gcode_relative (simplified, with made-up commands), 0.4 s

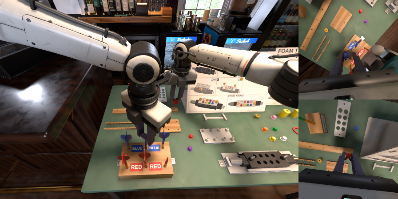R 593 -120 920, 0 0 -100, 6 -100 0, 24. L 357 17 987, 0 0 -100, -67 -74 0, 35. Base. Camera 152 2 1350, 72 1 -69, 2 -100 0

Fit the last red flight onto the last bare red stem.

T1 G91 G1 X-9.0 Y-0.2 Z10.3 A0.0 B0.0 C0.0 S0.0
T2 G91 G1 X-0.5 Y-0.1 Z10.5
